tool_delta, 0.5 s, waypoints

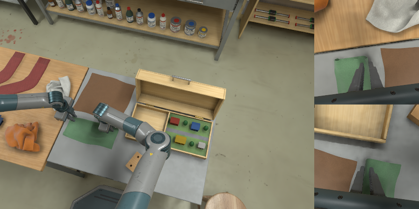R -260 1237 392, 0 100 0, -24 0 -97, 16. L -493 1237 454, 0 100 0, 25 0 97, 16. Base. Camera 1265, 0 92 40, 100 0 0

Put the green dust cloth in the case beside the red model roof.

R500483497500500500507 L500510498500500500504 B500500500
